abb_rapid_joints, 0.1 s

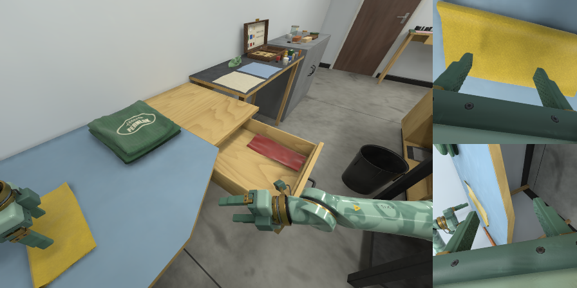R joints 63 59 -88 132 -136 22 90, 379 -55 859, 25 84 -48, -14 -46 -88, 80. L joints 80 93 -79 127 114 -97 18, 352 418 882, 0 0 -100, 72 69 1, 90. Torso joints 259. Base. Head -3 43. Camera 182 -4 1299, 73 -4 -68, -5 -100 0
T_ROB_R: MoveAbsJ [63.0,59.5,-88.4,132.1,-136.4,22.2,90.2], vmax, fine, tool0;
T_ROB_R: g_MoveTo 80.1;
T_ROB_L: MoveAbsJ [79.7,93.3,-79.2,127.5,113.7,-97.0,17.9], vmax, fine, tool0;
T_ROB_L: g_MoveTo 89.9;
Set_torso [259.1];
Set_base [0.0,0.0,0.0];
Set_head [-3.0,43.0];

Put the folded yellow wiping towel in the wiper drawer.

T_ROB_L: MoveAbsJ [78.8,93.0,-80.0,127.4,111.8,-95.3,17.5], vmax, fine, tool0;
Set_base [-0.2,0.1,0.0];
Set_head [-3.2,43.0];
